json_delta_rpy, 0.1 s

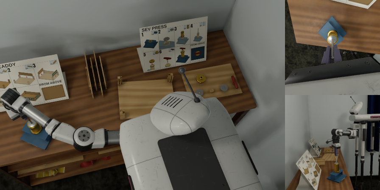R 537 606 255, 0 0 -100, 33 -94 0, 9. Base. Camera -166 280 1714, 40 -16 -90, -30 -95 4

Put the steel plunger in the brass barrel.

{"arm": {"position": {"x": -0.7, "y": -0.3, "z": -13.9}, "grip": 0.00}}
